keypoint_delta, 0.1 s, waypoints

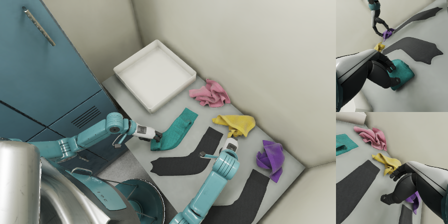R 192 841 201, 0 100 0, 58 0 82, 60, tips 15 9 124, 21 84 125, 4 84 125. L -135 885 274, 16 99 -1, -99 16 4, 28, tips 15 -25 124, 21 -68 125, 4 -68 125. Base. Camera 1744, -6 90 43, 100 7 0

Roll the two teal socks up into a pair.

R500501499503499504498500497t500500500i500500500m500501500 L493520500510502499518495499t500503500i500497500m500498500 B500500500
